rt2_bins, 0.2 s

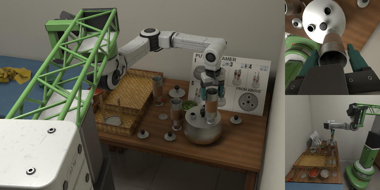R 514 -440 282, 0 0 -100, 29 -96 0, 71. Base. Camera -796 -369 1249, 79 15 -59, 13 -99 -8

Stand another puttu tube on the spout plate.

0 128 128 143 128 128 128 62 128 128 128
